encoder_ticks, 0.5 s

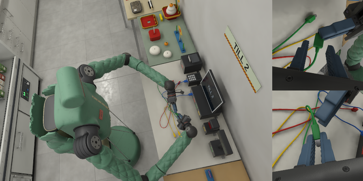R joints 25 28 -31 102 -91 80 -106, 690 -44 943, -16 83 -54, 63 50 59, 12. L joints 38 39 -55 110 -95 54 33, 675 -1 956, 3 -81 -59, -27 -57 78, 34. Torso joints 813. Base. Camera 479 -550 2468, -5 47 -88, 97 -17 -15
2335,2364,1690,3209,1008,2962,842,12,2478,2494,1418,3302,963,2658,2420,34,813,0,0,2048

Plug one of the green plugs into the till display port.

2334,2364,1690,3210,1008,2962,842,0,2479,2472,1405,3289,945,2654,2422,34,813,0,0,2048
